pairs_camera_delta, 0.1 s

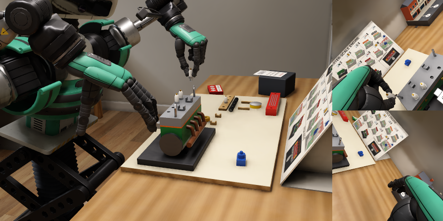R -86 25 628, 6 94 34, 99 -11 13, 96, tips 15 -12 123, 21 106 124, 4 106 125, -13 107 122, -28 104 102. L 71 -108 1025, 8 94 32, -78 -13 60, 1, tips 15 -35 124, 16 -56 125, 7 -45 63, -10 -43 56, -22 -41 51. Base. Camera 1256, -6 -94 -34

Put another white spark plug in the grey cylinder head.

R: position x=+0 y=+0 z=+0 rotation rx=+0.1 ry=+0.0 rz=+0.0 thumb thumb_x=+0 thumb_y=+0 thumb_z=+0 | L: position x=-24 y=+0 z=-46 rotation rx=-0.4 ry=-2.3 rz=-1.0 grip=-1 thumb thumb_x=+1 thumb_y=-14 thumb_z=-5 index index_x=+2 index_y=+14 index_z=-6 middle middle_x=+0 middle_y=+1 middle_z=+1 ring ring_x=+0 ring_y=+0 ring_z=+0 little little_x=+1 little_y=+1 little_z=+1 | base forward=+0 left=+0 turn_left=+0.0
